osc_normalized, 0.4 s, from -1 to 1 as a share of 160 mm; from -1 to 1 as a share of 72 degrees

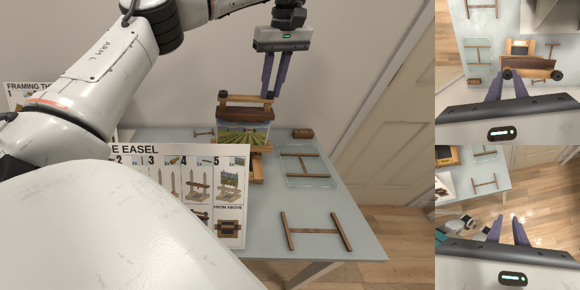R 347 -236 324, 32 14 -94, 39 -92 0, 28. L 586 304 309, 0 0 -100, -79 62 0, 27. Base. Head 46 43. Camera 128 60 556, 51 52 -68, 72 -70 0

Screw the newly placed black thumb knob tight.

[0.000, 0.000, 0.000, 0.000, 0.000, 0.000, 0.57, 0.000, 0.005, 0.006, 0.002, -0.001, -0.632, 0.99, 0.000, 0.000, 0.000, 0.000, 0.000]
